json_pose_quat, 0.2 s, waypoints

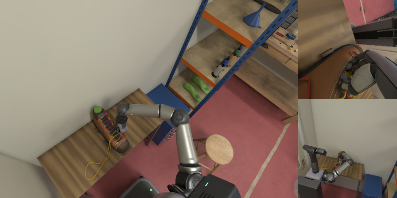R 527 -121 99, 44 35 -83, -88 -3 -48, 5, tips 15 27 91, 15 52 91, 6 37 62, -8 34 55. Base. Camera 251 88 1043, 27 -46 -84, -68 -71 17
{"arm": {"position": [0.527, -0.121, 0.099], "rotation": [0.290, -0.715, 0.633, -0.053], "gripper": 0.005, "thumb": [0.015, 0.027, 0.091], "index": [0.015, 0.052, 0.091], "middle": [0.006, 0.037, 0.062], "ring": [-0.008, 0.034, 0.055]}, "base": [0.000, 0.000, 0.000]}

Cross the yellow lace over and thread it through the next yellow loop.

{"arm": {"position": [0.526, -0.121, 0.099], "rotation": [0.291, -0.716, 0.633, -0.053], "thumb": [0.014, 0.027, 0.091], "index": [0.015, 0.051, 0.092]}}
